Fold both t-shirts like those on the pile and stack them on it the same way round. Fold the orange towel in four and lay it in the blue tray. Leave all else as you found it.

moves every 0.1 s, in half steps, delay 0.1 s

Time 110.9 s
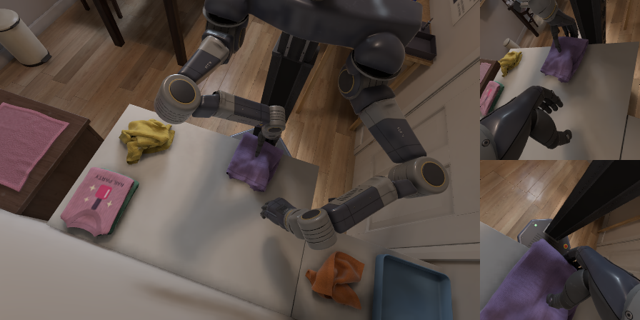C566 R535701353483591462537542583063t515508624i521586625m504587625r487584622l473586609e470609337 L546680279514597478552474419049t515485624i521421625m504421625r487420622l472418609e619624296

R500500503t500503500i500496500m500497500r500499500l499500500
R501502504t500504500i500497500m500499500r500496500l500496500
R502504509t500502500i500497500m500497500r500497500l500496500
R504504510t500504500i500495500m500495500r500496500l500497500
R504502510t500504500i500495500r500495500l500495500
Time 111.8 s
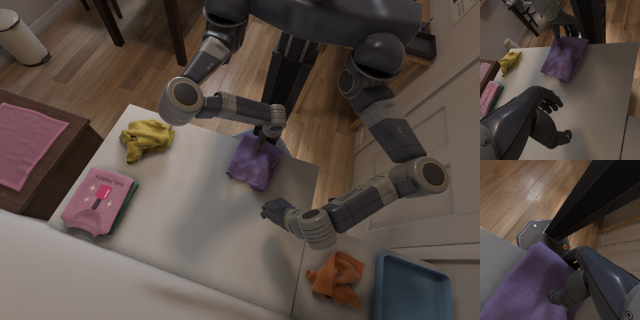C566 R536703356483591462537542583045t515517625i521576625m504577625r487576622l473577609e473611336 L546680279514597478552474419049t515485624i521421625m504421625r487420622l472418609e619624296

R502502509t499504500i500495500m500495500r500495500l500495500
R504502510t499507500i500492500m500492500r500495500l500495500
R504504510t500510500i500495500m500495500r500495500l500495500
R502504511t500508500i500492500m500492500r500495500l500495500
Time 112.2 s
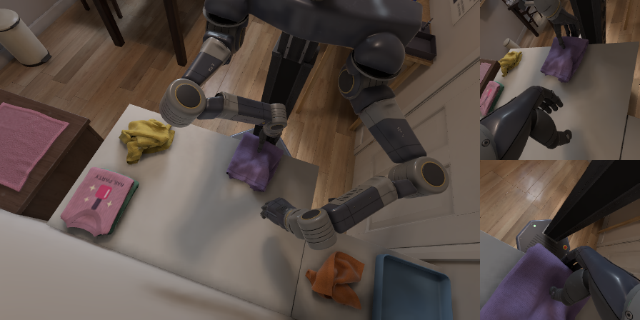C566 R537704357483591462537542583030t515524625i521568625m504569625r487569622l473571609e474612335 L546680279514597478552474419049t515485624i521421625m504421625r487420622l472418609e619624296

R502502511r500495500l500495500
R504502510t500505500i500495500m500495500r500494500l500495500
R502504509t500505500i500495500m500495500r500494500l500495500
R501502507t500505500i500495500m500495500r500494500l500495500
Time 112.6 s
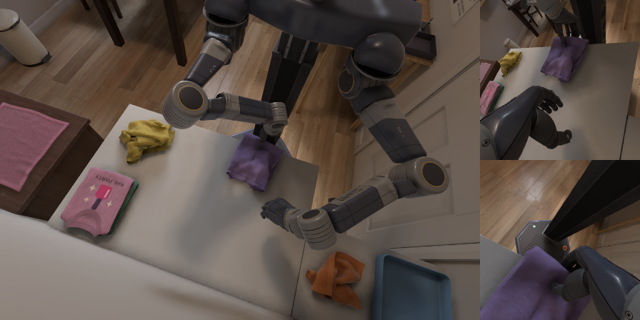C566 R538704359483591462537542583015t515532625i521561626m504562625r487562622l473564609e475613335 L546680279514597478552474419049t515485624i521421625m504421625r487420622l472418609e619624296

R501500504t500505500i500494500m500495500r500494500l500495500
Rt500506500i500494500m500494500r500494500l500495500
Rt500506500i500494500m500494500r500494500l500495500
Rt500507499i500493499m500494499r500494500l500495500
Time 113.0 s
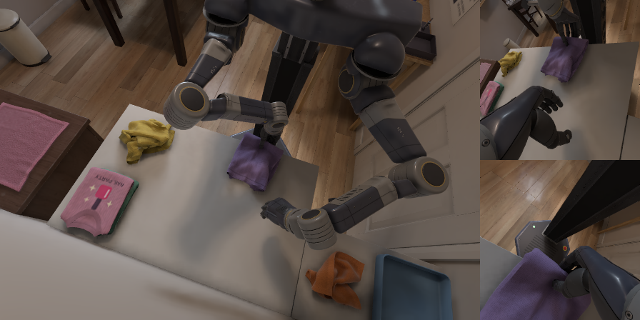C566 R538705360483591462537542583003t515537625i521555626m504555626r487555622l473558609e475613335 L546680279514597478552474419049t515485624i521421625m504421625r487420622l472418609e619624296

Rt500509499i500493498m500494499r500494499l500495500
Rt500506499m500494499r500495499l500495500
Rt500508497m500498499l500495500
Rt501513496i499493498m501497498
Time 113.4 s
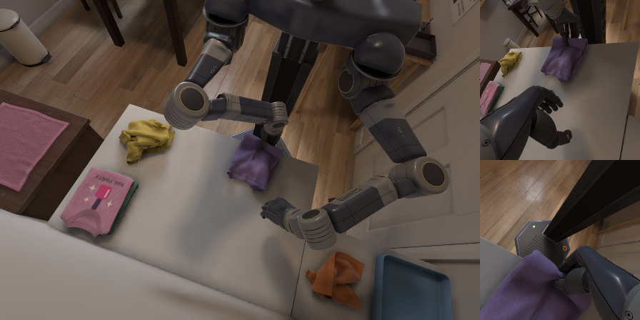C566 R538705360483591462537542583000t514536626i522552626m503551626r487548621l472552609e475613335 L546680279514597478552474419049t515485624i521421625m504421625r487420622l472418609e619624296

Rt502518494i499491496m501496497
Rt502518494i499490496
hold
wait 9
R497472497501500499500
